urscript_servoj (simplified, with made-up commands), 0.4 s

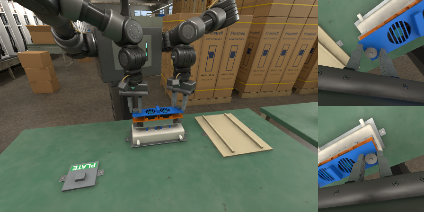R joints 119 13 -114 125 -61 14 -129, 408 -104 159, 0 0 -100, -52 -86 0, 26. L joints 113 11 -109 110 -69 16 125, 465 77 158, 0 0 -100, -90 -44 0, 35. Torso joints 692. Base. Camera 919 -282 472, -76 43 -48, 48 88 2
right: servoj([2.0738, 0.2309, -1.9898, 2.1855, -1.0564, 0.2363, -2.2573])
right: rq_move(195)
left: servoj([1.9711, 0.1834, -1.9095, 1.9138, -1.1980, 0.2833, 2.1748])
left: rq_move(174)
set_torso([0.692])
set_base([0.000, 0.000, 0.0000])

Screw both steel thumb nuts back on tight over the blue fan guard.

right: servoj([2.0739, 0.2311, -1.9888, 2.1856, -1.0570, 0.2370, -2.2595])
right: rq_move(255)
left: servoj([1.9710, 0.1834, -1.9076, 1.9156, -1.1992, 0.2820, 2.1816])
left: rq_move(250)
set_base([0.000, 0.000, 0.0004])
